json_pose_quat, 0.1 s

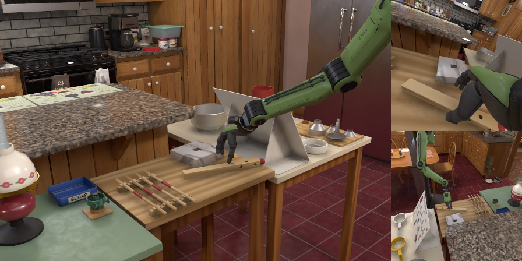R 404 -589 65, 26 -2 -97, 8 -100 4, 66, tips 15 7 124, 24 87 125, 6 87 125, -10 40 66. Base. Camera 821 654 602, -23 -92 -32, -97 25 -3
{"arm": {"position": [0.404, -0.589, 0.065], "rotation": [0.016, 0.991, 0.041, 0.130], "gripper": 0.066, "thumb": [0.015, 0.007, 0.124], "index": [0.024, 0.087, 0.125], "middle": [0.006, 0.087, 0.125], "ring": [-0.010, 0.040, 0.066]}, "base": [0.000, 0.000, 0.000]}

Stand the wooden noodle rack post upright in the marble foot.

{"arm": {"position": [0.405, -0.592, 0.059], "rotation": [0.013, 0.991, 0.033, 0.130], "gripper": 0.065, "thumb": [0.015, 0.006, 0.124], "ring": [-0.010, 0.040, 0.067]}}
